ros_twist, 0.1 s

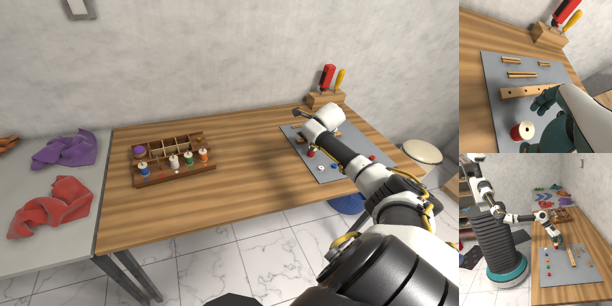R 385 -725 875, 0 0 -100, 40 -92 1, 51, tips 15 14 125, 24 80 126, 7 80 125, -10 40 66, -21 39 59. Base. Head -37 43. Camera 74 -56 1452, 56 -44 -70, -60 -80 2

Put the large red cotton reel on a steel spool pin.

twist: {linear: {x: -0.003, y: 0.006, z: -0.073}, angular: {x: 0.00, y: 0.00, z: 0.00}}
gripper: {position: 0.044}
thumb: {thumb_x: 0.000, thumb_y: 0.049, thumb_z: 0.000}
index: {index_x: -0.007, index_y: -0.059, index_z: -0.001}
middle: {middle_x: 0.001, middle_y: -0.056, middle_z: -0.002}
ring: {ring_x: 0.000, ring_y: 0.000, ring_z: 0.000}
little: {little_x: 0.000, little_y: 0.000, little_z: 0.000}
cmd_vel: {linear: {x: 0.000, y: 0.000}, angular: {z: 0.00}}
head: {pan: 0.00, tilt: 0.00}
